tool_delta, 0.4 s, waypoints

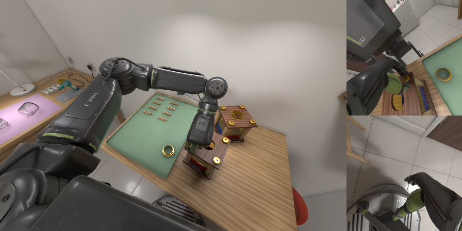R 267 979 -258, -37 77 52, 51 64 -57, 96, tips 15 -12 123, 21 106 124, 4 106 125, -13 107 122, -28 104 102. L 73 408 216, 0 100 -1, 39 1 92, 18, tips 15 -31 124, 24 -63 125, 7 -64 125, -10 -43 56, -22 -42 51. Base. Head 19 48. Camera 1424, 0 74 67, 100 0 0

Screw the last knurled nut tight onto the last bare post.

R500500500500500500500i500500500r500500500 L499500499500501567486t500499500i500501500m500500500r500500500l500500500 B500500500
